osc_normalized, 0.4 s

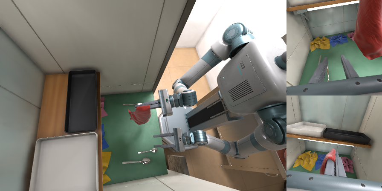R 614 36 1166, 95 0 -31, 0 -100 -1, 2. L 505 194 958, 89 -9 -44, -10 -100 0, 47. Base. Camera 696 257 1850, -16 -38 -91, -98 13 12

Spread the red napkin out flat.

[0.003, 0.000, 0.002, 0.000, 0.000, 0.000, 1.00, -0.002, 0.000, -0.001, 0.000, 0.000, 0.000, 0.27, 0.000, 0.000, 0.000]
